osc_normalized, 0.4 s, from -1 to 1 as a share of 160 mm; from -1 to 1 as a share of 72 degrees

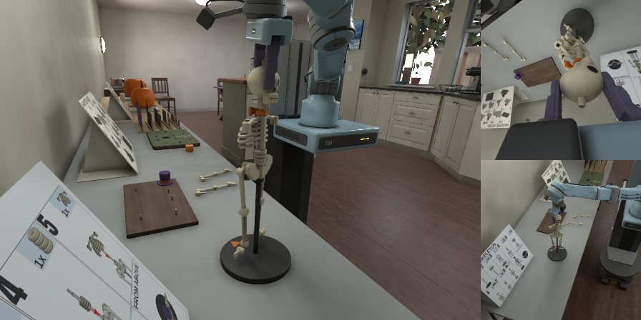R 497 -513 356, -13 2 -99, 97 -20 -13, 50. Camera 931 -744 363, -86 40 -31, 41 91 2

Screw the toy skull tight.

[-0.002, 0.002, 0.000, 0.000, 0.000, -0.003, -0.73]
